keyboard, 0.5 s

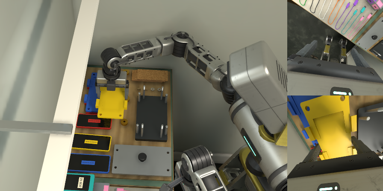R -79 1179 995, 0 100 1, 100 0 -3, 99. L 164 1028 488, 0 100 0, -31 0 95, 110. Base. Camera 2103, 3 76 65, 100 -4 0

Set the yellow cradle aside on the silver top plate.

R> d65 r24 s90 x10
